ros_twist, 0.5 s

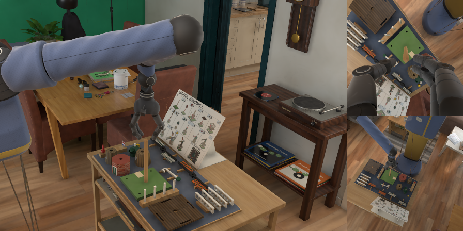R 657 -159 285, 0 -1 -100, -65 76 0, 41, tips 0 -35 176, 15 29 178, -15 29 178. Base. Camera -174 -1420 1126, 55 71 -44, 80 -60 4

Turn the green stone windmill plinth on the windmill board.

twist: {linear: {x: 0.000, y: 0.000, z: -0.071}, angular: {x: 0.02, y: 0.00, z: -0.02}}
gripper: {position: 0.040}
thumb: {thumb_x: 0.000, thumb_y: -0.008, thumb_z: 0.004}
index: {index_x: 0.000, index_y: 0.010, index_z: 0.003}
middle: {middle_x: 0.000, middle_y: 0.010, middle_z: 0.003}
cmd_vel: {linear: {x: 0.000, y: 0.000}, angular: {z: 0.000}}
